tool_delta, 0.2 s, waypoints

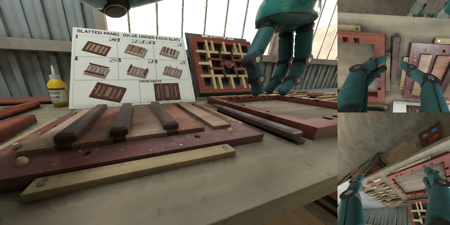R 428 -108 87, 24 94 24, -95 17 26, 126, tips 0 -75 146, 12 74 147, -12 74 147. L 181 14 209, 3 100 1, -96 3 -27, 29, tips 0 24 146, 12 -23 147, -12 -23 147. Base. Head 14 17. Camera 95, 0 30 96, 100 0 0

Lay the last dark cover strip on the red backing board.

R500500500i500500500m500500500 L500500503t500500500i500500500m500501500 B500500500
